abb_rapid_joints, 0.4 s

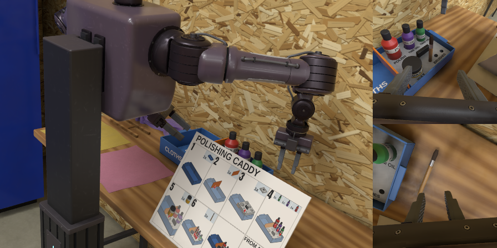R joints 88 44 -109 84 -71 5 104, 505 -259 133, -6 4 -100, 44 -90 -6, 34. L joints 65 69 -125 136 15 -19 -132, 334 47 181, 46 -70 -55, -83 -55 0, 80. Torso joints 882. Base. Camera -707 -1033 846, 64 66 -39, 74 -67 8
T_ROB_R: MoveAbsJ [88.2,44.3,-109.4,84.3,-70.6,4.5,104.0], vmax, fine, tool0;
T_ROB_R: g_MoveTo 33.8;
T_ROB_L: MoveAbsJ [65.2,69.4,-124.7,135.9,14.6,-19.3,-131.6], vmax, fine, tool0;
T_ROB_L: g_MoveTo 79.6;
Set_torso [881.9];
Set_base [0.0,0.0,0.0];

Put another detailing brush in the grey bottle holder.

T_ROB_R: MoveAbsJ [84.1,38.8,-107.3,77.1,-72.3,4.3,118.1], vmax, fine, tool0;
T_ROB_R: g_MoveTo 30.8;
T_ROB_L: MoveAbsJ [65.2,69.4,-124.7,135.9,14.5,-19.4,-131.6], vmax, fine, tool0;
